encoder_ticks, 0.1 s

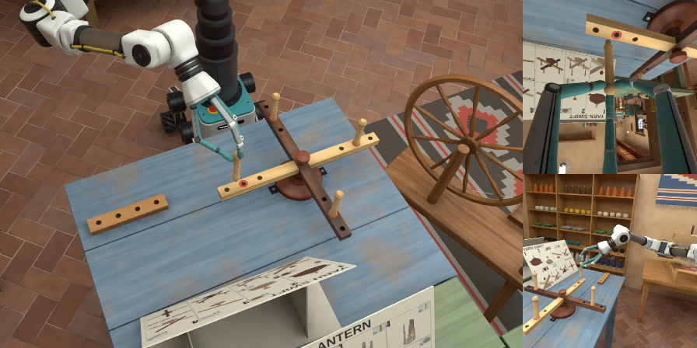R joints 76 58 -59 101 -115 60 142, 722 -204 210, 72 25 -64, 2 92 38, 16, tips 0 -14 198, 12 7 199, -13 7 198. Torso joints 273. Base. Camera 1384 -469 1187, -50 25 -83, 38 92 5
2915,2710,1380,3200,737,2726,3665,16,0,-14,198,12,7,199,-13,7,198,273,0,0,2048

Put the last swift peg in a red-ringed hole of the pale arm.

2906,2693,1376,3195,729,2714,3660,1,0,-2,194,-5,-3,191,6,-2,190,273,0,0,2048
